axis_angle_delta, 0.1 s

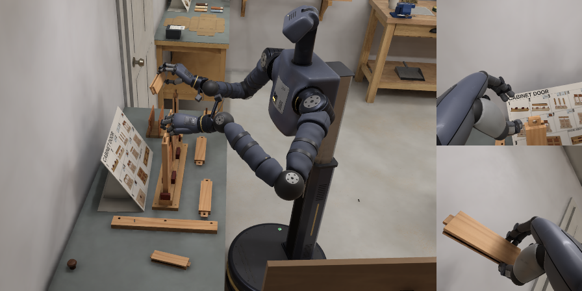R 550 -332 414, 85 -43 -31, 33 -2 94, 32, tips 13 24 124, 23 70 125, 6 71 125, -10 43 56, -22 42 51. L 567 91 409, 34 -59 -73, -89 4 -45, 42, tips 15 -18 125, 23 -75 126, 6 -75 125, -10 -40 66, -22 -39 60. Base. Camera 759 1440 1268, -22 -80 -56, -97 23 5

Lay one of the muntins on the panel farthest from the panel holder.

right position: -1.8 4.8 1.2; rotation: -0.40 -0.90 -0.16 9.6; gripper: 1.7; thumb: 0.5 4.0 -1.7; index: -0.2 -2.2 -0.7; middle: 0.0 -2.1 -0.9; ring: 0.0 0.0 0.0; little: 0.0 0.0 0.0
left position: -1.0 -4.9 2.6; rotation: 0.80 -0.05 -0.59 8.4; gripper: 4.1; thumb: 0.0 0.0 -0.1; index: 0.0 0.0 0.0; middle: 0.0 0.0 0.0; ring: 0.0 0.0 0.0; little: 0.0 0.0 0.0
base: 0.0 0.0 0.0
